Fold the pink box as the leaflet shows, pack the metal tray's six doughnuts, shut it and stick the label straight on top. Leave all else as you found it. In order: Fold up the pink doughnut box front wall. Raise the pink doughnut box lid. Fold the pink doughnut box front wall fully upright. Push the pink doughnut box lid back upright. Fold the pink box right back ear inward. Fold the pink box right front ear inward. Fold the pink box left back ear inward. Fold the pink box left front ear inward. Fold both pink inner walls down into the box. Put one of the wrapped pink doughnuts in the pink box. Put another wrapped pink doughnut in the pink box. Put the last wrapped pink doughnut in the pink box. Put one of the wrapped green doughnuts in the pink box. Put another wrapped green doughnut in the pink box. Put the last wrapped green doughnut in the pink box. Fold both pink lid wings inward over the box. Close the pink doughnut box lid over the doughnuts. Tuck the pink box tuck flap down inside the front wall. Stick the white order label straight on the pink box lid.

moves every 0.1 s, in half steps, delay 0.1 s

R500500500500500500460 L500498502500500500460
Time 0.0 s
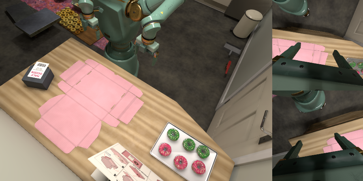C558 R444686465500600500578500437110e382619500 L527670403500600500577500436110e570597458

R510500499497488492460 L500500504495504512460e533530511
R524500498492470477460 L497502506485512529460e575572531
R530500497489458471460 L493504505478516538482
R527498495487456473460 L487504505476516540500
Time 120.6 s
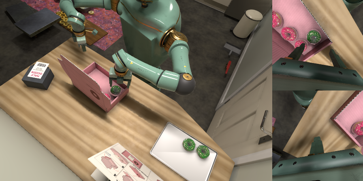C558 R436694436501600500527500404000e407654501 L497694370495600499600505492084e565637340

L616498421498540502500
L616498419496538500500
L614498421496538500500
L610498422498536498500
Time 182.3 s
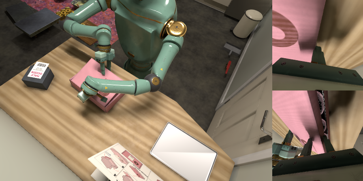C558 R473694394504587451558538572037e412665458 L448708361471593524435500424000e535666360

R502506502
hold
hold
hold
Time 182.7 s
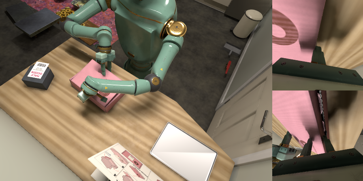C558 R474696394504587451558538572038e412667459 L448708361471593524435500424000e535666360

R507506509504500496500e504510502
R512514517509500493500
R514520519515500487507
R513524515520500484500
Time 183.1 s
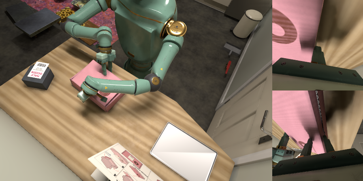C558 R475699397509589456560530574035e413669460 L448708361472593524435500424000e535666361

R509524509517500486500
R505520507511500493500
R504512504504500496500
hold
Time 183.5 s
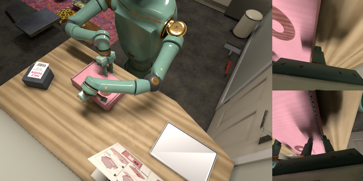C558 R477703398515592464562520576036e413670460 L448708361472593524435500424000e535666361

hold
hold
R500470502 L498494498
R494438501 L498490498
R468422503493498505500 L498486498
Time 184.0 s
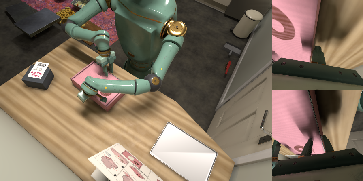C558 R477701398515592464562519576035e413669460 L448707361472593524435500424000e534666361

R435420508485494511500e462456535 L496486496
R402438517478492516500e453484570 L494484495
R377458520476494518500e450506600 L496482498
R369470525474494520500 L498478498
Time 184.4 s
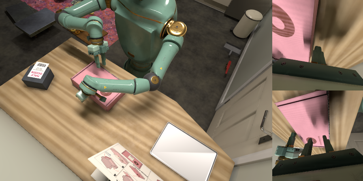C558 R463685400510589455557532576035e405660468 L447705360472593524435500424000e533664361

R369478529472494521495 L498476498
R371482530470494521500 L498476500
R372486532470494521500 L500474500
R380490535472494523500 L500470500
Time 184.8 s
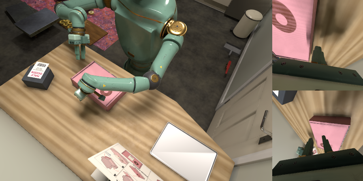C558 R434679406500578437547555569030e397665496 L447700359472593524435500424000e532661360

R388492535472494523500 L500468500
R398494534472496521500 L502470502
R406496533474496520500 L504470502502502498500
R419500530474496518500 L508474505504504496500
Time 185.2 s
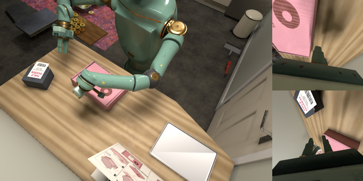C558 R409677414491562422533576556030e399664524 L446693359471593524435500424000e532657360

R427502529476496516500 L509478509502504496500
R435502528476496516500 L511490511502504498500
R439504526476498518500 L511502509502502498500
R444508523474498518500 L506510503
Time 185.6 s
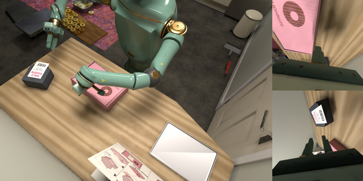C558 R390678421486543411519589541030e405653543 L449689361474593527433503426000e532655359

R450510519474496518500 L496512496498498502500
R463516510476496516500 L491508493
R476522498479498514500 L491504493498498502500
R485532487 L492502495498496504500
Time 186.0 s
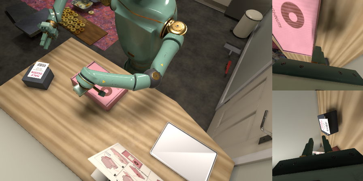C558 R381681425485527405507596526030e406651546 L448691360474593526433502426000e532656360

R492538479496500502500 L494502495
R498520484
R501506494
hold
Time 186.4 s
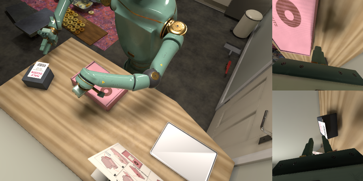C558 R379687421484520403503598520030e406660542 L446692359472593525435501424000e531656360

hold
hold
R499522492
R498542484
